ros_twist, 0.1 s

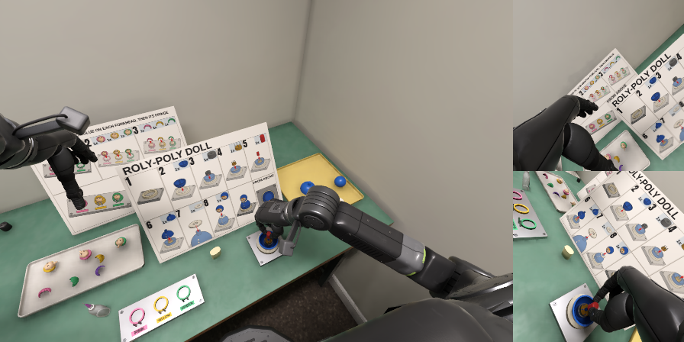R 348 -153 82, 0 -1 -100, 79 62 0, 2, tips 15 34 124, 16 57 126, 7 45 65, -10 41 58, -22 42 52. L 440 196 342, 0 0 -100, -100 0 0, 96, tips 15 12 123, 21 -106 124, 4 -106 125, -13 -107 122, -28 -104 102. Base. Camera 67 -24 674, 64 -21 -74, -32 -95 0

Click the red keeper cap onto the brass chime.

right_twist: {linear: {x: 0.000, y: 0.000, z: 0.000}, angular: {x: 0.00, y: 0.00, z: 0.00}}
right_gripper: {position: 0.000}
right_thumb: {thumb_x: 0.000, thumb_y: 0.000, thumb_z: 0.000}
right_index: {index_x: 0.000, index_y: 0.000, index_z: 0.000}
right_middle: {middle_x: 0.000, middle_y: 0.000, middle_z: 0.000}
right_ring: {ring_x: 0.000, ring_y: 0.000, ring_z: 0.000}
right_little: {little_x: 0.000, little_y: 0.000, little_z: 0.000}
left_twist: {linear: {x: 0.000, y: 0.000, z: 0.000}, angular: {x: 0.00, y: 0.00, z: 0.00}}
left_gripper: {position: 0.096}
left_thumb: {thumb_x: 0.000, thumb_y: 0.000, thumb_z: 0.000}
left_index: {index_x: 0.000, index_y: 0.000, index_z: 0.000}
left_middle: {middle_x: 0.000, middle_y: 0.000, middle_z: 0.000}
left_ring: {ring_x: 0.000, ring_y: 0.000, ring_z: 0.000}
left_little: {little_x: 0.000, little_y: 0.000, little_z: 0.000}
cmd_vel: {linear: {x: 0.000, y: 0.000}, angular: {z: 0.00}}
